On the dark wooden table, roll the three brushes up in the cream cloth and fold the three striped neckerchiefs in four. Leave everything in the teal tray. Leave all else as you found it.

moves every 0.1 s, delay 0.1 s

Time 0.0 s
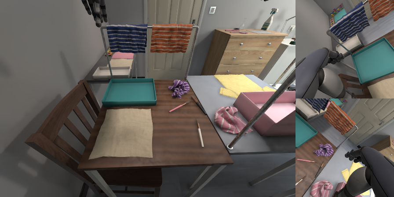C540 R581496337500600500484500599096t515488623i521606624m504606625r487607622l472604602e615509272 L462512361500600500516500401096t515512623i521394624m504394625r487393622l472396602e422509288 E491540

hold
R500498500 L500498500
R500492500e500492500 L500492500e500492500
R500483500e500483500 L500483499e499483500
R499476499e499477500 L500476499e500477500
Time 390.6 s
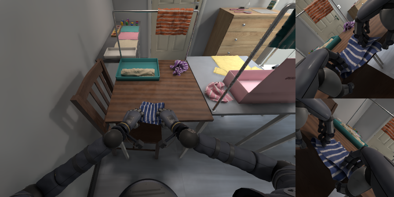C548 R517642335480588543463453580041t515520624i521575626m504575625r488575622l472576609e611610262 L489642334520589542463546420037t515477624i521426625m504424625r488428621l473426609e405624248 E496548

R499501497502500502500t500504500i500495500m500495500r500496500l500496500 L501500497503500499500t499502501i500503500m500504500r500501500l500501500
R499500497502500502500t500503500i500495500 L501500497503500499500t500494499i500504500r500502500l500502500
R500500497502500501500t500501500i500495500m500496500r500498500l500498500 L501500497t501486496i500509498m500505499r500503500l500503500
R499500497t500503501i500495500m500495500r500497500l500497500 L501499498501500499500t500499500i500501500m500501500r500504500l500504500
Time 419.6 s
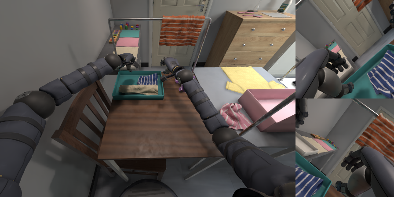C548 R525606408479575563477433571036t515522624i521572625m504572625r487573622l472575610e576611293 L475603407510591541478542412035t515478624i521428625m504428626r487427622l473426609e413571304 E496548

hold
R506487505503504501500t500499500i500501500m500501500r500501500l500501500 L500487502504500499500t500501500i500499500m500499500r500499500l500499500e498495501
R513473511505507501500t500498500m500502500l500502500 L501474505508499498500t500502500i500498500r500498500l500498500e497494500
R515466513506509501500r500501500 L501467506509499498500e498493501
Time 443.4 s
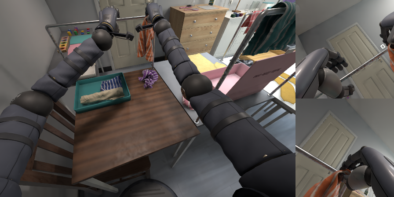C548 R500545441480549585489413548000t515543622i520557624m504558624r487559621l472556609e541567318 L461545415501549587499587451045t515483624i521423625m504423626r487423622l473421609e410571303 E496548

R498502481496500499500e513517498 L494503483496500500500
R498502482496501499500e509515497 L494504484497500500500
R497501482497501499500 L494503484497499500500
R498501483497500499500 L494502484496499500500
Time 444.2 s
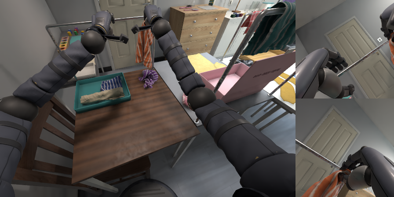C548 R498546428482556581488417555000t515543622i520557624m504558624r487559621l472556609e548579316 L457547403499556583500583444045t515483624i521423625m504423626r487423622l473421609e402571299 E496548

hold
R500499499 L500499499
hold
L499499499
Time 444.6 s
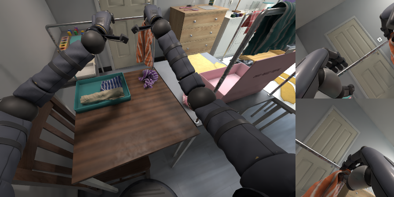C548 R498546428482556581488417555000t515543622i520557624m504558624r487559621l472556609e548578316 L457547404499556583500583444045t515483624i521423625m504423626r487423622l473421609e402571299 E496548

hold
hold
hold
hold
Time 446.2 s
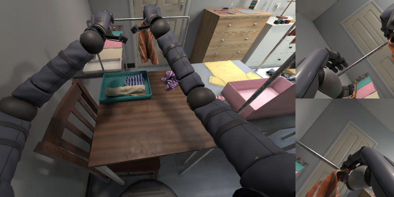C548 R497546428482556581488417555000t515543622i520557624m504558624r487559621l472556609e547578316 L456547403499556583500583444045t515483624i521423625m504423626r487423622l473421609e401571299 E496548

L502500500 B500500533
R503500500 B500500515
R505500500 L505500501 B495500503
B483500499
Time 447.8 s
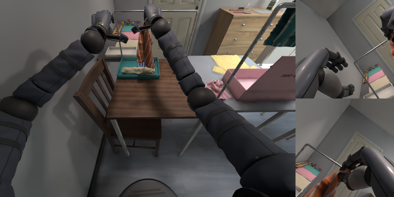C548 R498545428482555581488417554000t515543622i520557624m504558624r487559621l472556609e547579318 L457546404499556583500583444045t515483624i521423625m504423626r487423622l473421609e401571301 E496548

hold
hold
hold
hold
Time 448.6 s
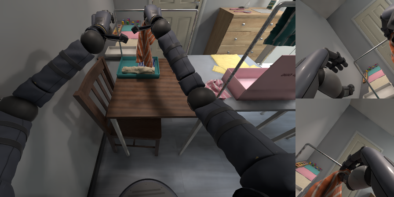C548 R498546428482556581488417555000t515543622i520557624m504558624r487559621l472556609e548579316 L457547403499556583500583444045t515483624i521423625m504423626r487423622l473421609e402571299 E496548

hold
hold
hold
hold
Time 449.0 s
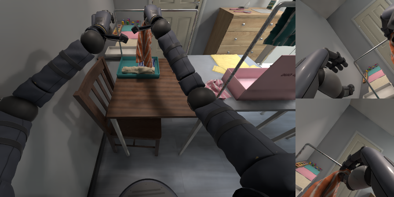C548 R498546428482556581488417555000t515543622i520557624m504558624r487559621l472556609e548579316 L457547403499556583500583444045t515483624i521423625m504423626r487423622l473421609e402571299 E496548

hold
hold
hold
hold
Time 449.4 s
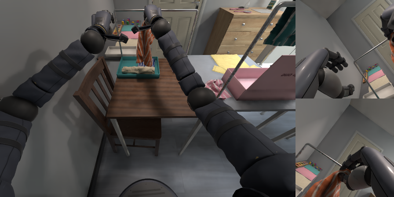C548 R498546428482556581488417555000t515543622i520557624m504558624r487559621l472556609e548579316 L457547403499556583500583444045t515483624i521423625m504423626r487423622l473421609e402571299 E496548

hold
hold
hold
hold
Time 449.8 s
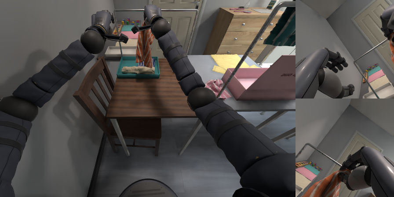C548 R498546428482556581488417555000t515543622i520557624m504558624r487559621l472556609e548579316 L457547403499556583500583444045t515483624i521423625m504423626r487423622l473421609e402571299 E496548

hold
hold
hold
hold
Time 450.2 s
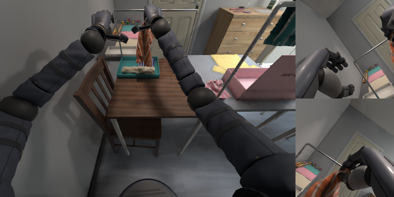C548 R498546428482556581488417555000t515543622i520557624m504558624r487559621l472556609e548579316 L457547403499556583500583444045t515483624i521423625m504423626r487423622l473421609e402571299 E496548

hold
hold
hold
hold
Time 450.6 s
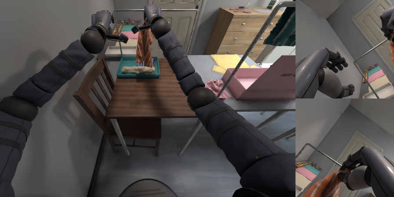C548 R498546428482556581488417555000t515543622i520557624m504558624r487559621l472556609e548579316 L457547403499556583500583444045t515483624i521423625m504423626r487423622l473421609e402571299 E496548

hold
hold
hold
hold
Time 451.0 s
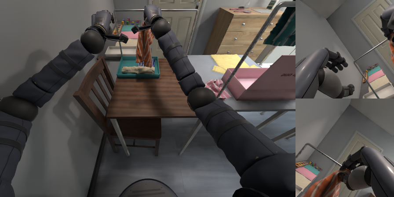C548 R498546428482556581488417555000t515543622i520557624m504558624r487559621l472556609e548579316 L457547403499556583500583444045t515483624i521423625m504423626r487423622l473421609e402571299 E496548

hold
hold
hold
hold
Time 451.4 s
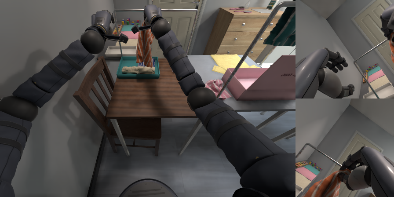C548 R498546428482556581488417555000t515543622i520557624m504558624r487559621l472556609e548579316 L457547403499556583500583444045t515483624i521423625m504423626r487423622l473421609e402571299 E496548

hold
hold
hold
hold
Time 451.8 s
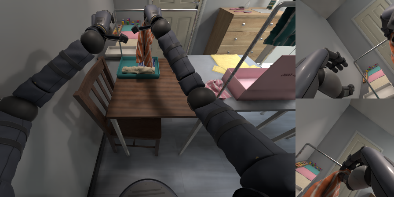C548 R498546428482556581488417555000t515543622i520557624m504558624r487559621l472556609e548579316 L457547403499556583500583444045t515483624i521423625m504423626r487423622l473421609e402571299 E496548

hold
hold
hold
hold
hold
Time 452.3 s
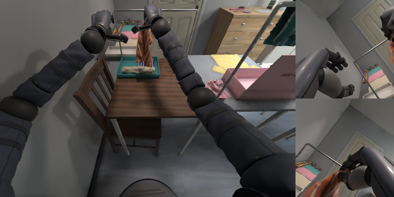C548 R498546428482556581488417555000t515543622i520557624m504558624r487559621l472556609e548579316 L457547403499556583500583444045t515483624i521423625m504423626r487423622l473421609e402571299 E496548

Le507511501
Le515525501
L501500500e520530501
Le523529501
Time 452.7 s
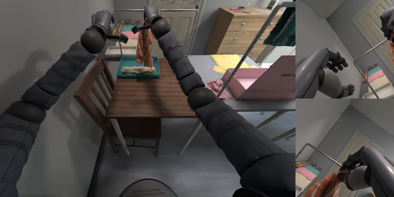C548 R498546428482556581488417555000t515543622i520557624m504558624r487559621l472556609e548579316 L457547403500556583500583444045t515483624i521423625m504423626r487423622l473421609e405576299 E496548

Le525527501
Le528526500
Le531525499
Le533522499
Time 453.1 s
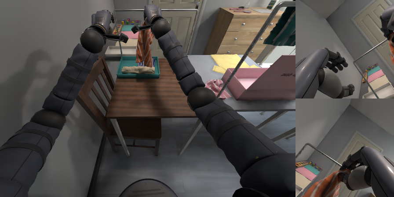C548 R498546428482556581488417555000t515543622i520557624m504558624r487559621l472556609e548579316 L457547403500556583500583444045t515483624i521423625m504423626r487423622l473421609e415588300 E496548

Le534520499
Le530515499
L500500500
hold
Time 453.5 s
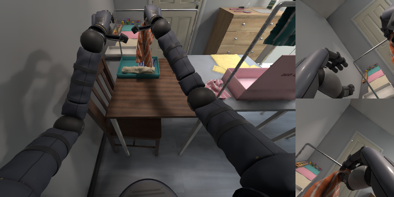C548 R498546428482556581488417555000t515543622i520557624m504558624r487559621l472556609e547579316 L457547403500556583500583444045t515483624i521423625m504423626r487423622l473421609e429596299 E496548

hold
hold
hold
hold
hold
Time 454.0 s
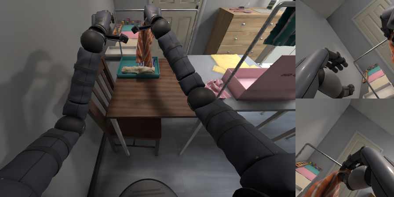C548 R498546428482556581488417555000t515543622i520557624m504558624r487559621l472556609e548579316 L457547404499556583500583444045t515483624i521423625m504423626r487423622l473421609e430596299 E496548

hold
hold
hold
hold
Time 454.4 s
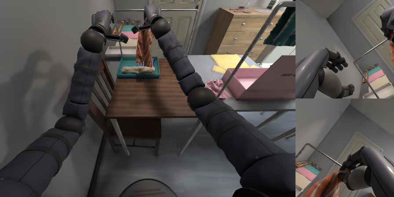C548 R498546428482556581488417555000t515543622i520557624m504558624r487559621l472556609e548579316 L457547403499556583500583444045t515483624i521423625m504423626r487423622l473421609e430596299 E496548

hold
hold
R501502486498497499500 L500504495498503500500t500501500r500499500l500499500e490500498
R502505472497494499500 L501509491496505501500i500499500e478498496
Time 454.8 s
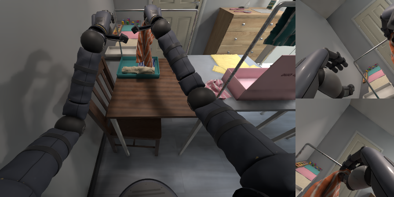C548 R498546427482556581488417555000t515543622i520557624m504558624r487559621l472556609e548579316 L457547403500556583500583444045t515483624i521423625m504423626r487423622l473421609e430596299 E496548

R502507466496493498500e531514496 L501512489495506501500
R501506466495493498500e537505497 L501511489494506501500t500501500m500499499r500499500l500499500
R502507467495493498500e534504497 L501512489494506501500
R502508467495492498500 L501512489495507501500t500502500i500499500m500498500r500498500l500499500
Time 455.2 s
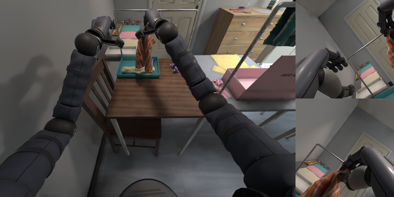C548 R499549413476561575480421558000t515543622i520557624m504558624r487559621l472556609e559584315 L458553399506563578493578438046t514484624i521422625m504423625r487422622l473420609e422597297 E496548

R501508467495492498500 L500513490495507500500r500499500
R501506467495493498500 L500511490495506500500i500499500r500499500l500499500
R502507467495493498500 L500511490494506501500
R502506467495492498500 L501511490494506501500t501501500i500499500m500499500r500499500l500498500
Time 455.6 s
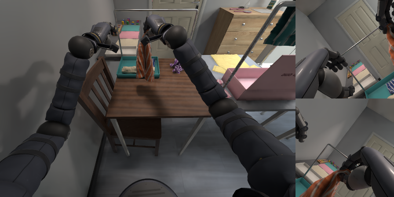C548 R499552398470567568472426561000t515543622i520557624m504558624r487559621l472556609e570587312 L458558394512568572487573433049t514485624i521422625m504421625r487421622l473419609e417597294 E496548

R502507468495492498500 L501511490495506501500
R501506468496493498500 L502512490495506501500t500501500i500498500r500498500
R501506468496493498500 L501512490494506501500t500501500
R501506468495493498500 L501511489494506500500t500501500m501499500l500499500
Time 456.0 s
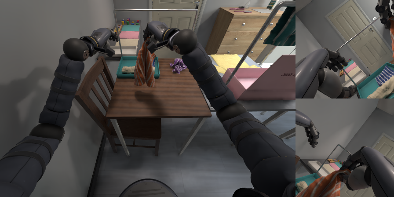C548 R499555384465572560463430561000t515543622i520557624m504558624r487559621l472556609e577590309 L459563389517574565479567429051t515486624i521420625m503420625r487420622l473417609e412598292 E496548

R501506469495492497500 L500511489495506501500
R500507470495492496500 L501512488495506502500t500501500m500499500
R499508471495491496500 L501512487494506503500
R498508471496491496500e514496496 L501511487494505503500t500501500i500499500m500499500r500499500l500499500
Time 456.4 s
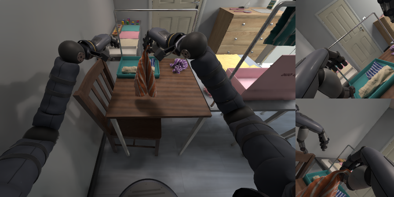C548 R499559370462577551453437561000t515543622i520557624m504558624r487559621l472556609e583591306 L459569384521579557471561426052t515487624i521420625m504419625r487419622l473416609e408598290 E496548

R498507471496491496500 L500511488495505503500t500501500
R499506471496491496500 L500512488495505502500t500501500i500499500m500499500r500499500
R499507472495491495500 L501512488494505502500t500501500
R498507472495492495500 L501512488494506503500t500501500i500499500m500499500r500499500
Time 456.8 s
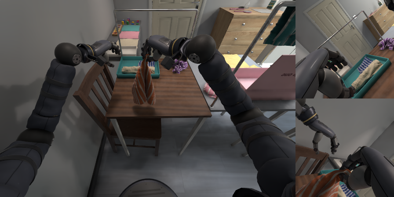C548 R499562357461582541441443557000t515543622i520557624m504558624r487559621l472556609e589589305 L460574378522584549464553424054t515488624i521419625m504419625r487418622l473415609e405598288 E496548

R498507471496492496500 L501511488495506503500
R498507471496491496500 L501511487495505503500t500501500i500499500m500499500r500499500l500499500
R498507471495491495500 L500511487494505502500
R499507471495491495500 L500512488494505502500t500501500i499499500m500499500r500499500
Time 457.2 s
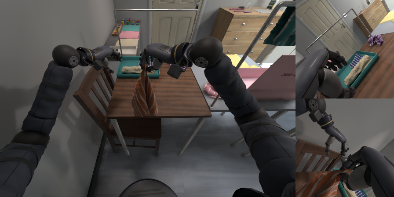C548 R498565344462587531430451553000t515543622i520557624m504558624r487559621l472556609e591589303 L460579373522589540455545423056t515488624i522418625m504418625r487417622l473415609e402598286 E496548

R498507471496491496500 L501512488495505503500t500501500
R498509473496492496500 L501512488495505503500i500499500
R500515480497495497500 L501511489495505502500
R501522487498498498500 L502511491496504502500t500501500m500499500l500499500
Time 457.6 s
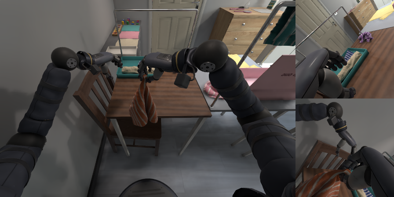C548 R497569332465591522422459546000t515543622i520557624m504558624r487559621l472556609e593588303 L460584367521593531448538423057t515489624i521417625m504417625r487417622l473414609e400598284 E496548

R501525491498499498500 L503511492497504502500
R501526492498499498500 L503511491498504502500
R501525493499499498500 L503512491498504502500
R501525492499499498500 L502512491497504502500i500499500r500499500
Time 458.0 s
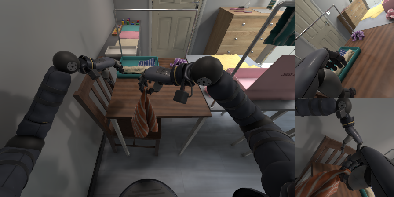C548 R498580328467593519420462546000t515543622i520557624m504558624r487559621l472556609e596593298 L461589363520594526442533425058t515490624i521417625m504416625r487417622l473413609e398599283 E496548

R501526492 L502511491497504502500
R501526492499499499500 L502510491497503502500
R501525492499498498500 L503511491498503502500
R501525492 L502511492498504502500
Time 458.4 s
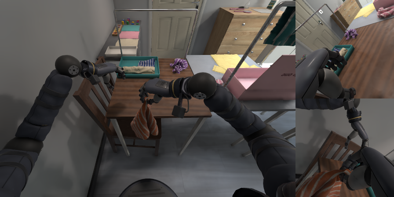C548 R498591324469594517418465545000t515543622i520557624m504558624r487559621l472556609e599598292 L462594359518596521437528427059t515490624i521416625m504416625r487416621l473413609e397600281 E496548

R501524494 L501507495
R501524497
R502523499
R502523500
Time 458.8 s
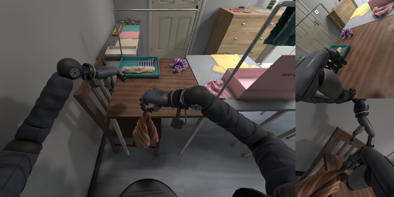C548 R499602322470594516417465544000t515543622i520557624m504558624r487559621l472556609e601602286 L463597357518597519435526429059t515490624i521416625m504416625r487416621l473413609e397600280 E496548

R501523499
R500523499
R501522499
R501522499
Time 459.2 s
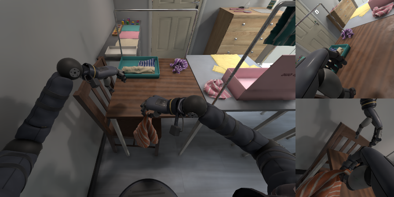C548 R499612322469594516417465544000t515543622i520557624m504558624r487559621l472556609e603606280 L463597357518597519435526429059t515490624i521416625m504416625r487416621l473413609e397600280 E496548

R501523499
R501522499
R501513499
hold
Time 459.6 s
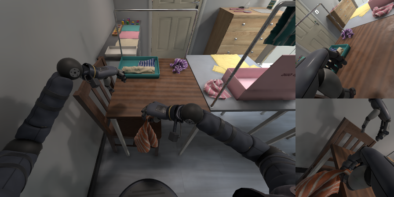C548 R500621322470594516417466545000t515543622i520557624m504558624r487559621l472556609e605608275 L463597357518597519435526429059t515490624i521416625m504416625r487416621l473413609e397600280 E496548

R500500500
hold
hold
hold
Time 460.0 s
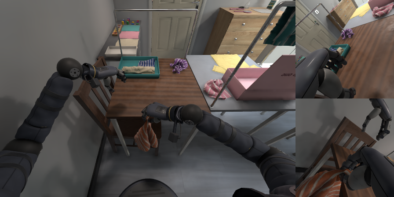C548 R500622322470594516417465545000t515543622i520557624m504558624r487559621l472556609e605609274 L463597357518597519435526429059t515490624i521416625m504416625r487416621l473413609e397600280 E496548

hold
L500501500
hold
hold
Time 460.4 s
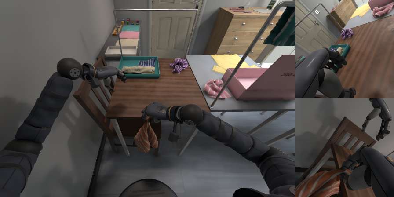C548 R500622322470594516417465545000t515543622i520557624m504558624r487559621l472556609e605609274 L463597357518597519435526429059t515490624i521416625m504416625r487416621l473413609e397600280 E496548

hold
hold
hold
hold
